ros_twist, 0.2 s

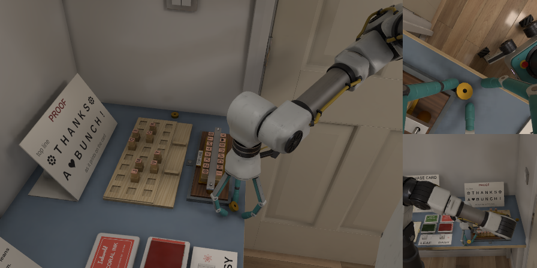R 301 -249 13, 0 0 -100, -39 92 0, 40, tips 0 -27 200, 23 13 199, -23 13 200. Base. Camera 138 265 691, 36 -68 -64, -86 -50 5

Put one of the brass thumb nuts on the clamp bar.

twist: {linear: {x: -0.011, y: 0.031, z: 0.000}, angular: {x: 0.00, y: 0.00, z: 0.00}}
gripper: {position: 0.040}
thumb: {thumb_x: 0.000, thumb_y: 0.000, thumb_z: 0.000}
index: {index_x: 0.000, index_y: 0.000, index_z: 0.000}
middle: {middle_x: 0.000, middle_y: 0.000, middle_z: 0.000}
cmd_vel: {linear: {x: 0.000, y: 0.000}, angular: {z: 0.00}}
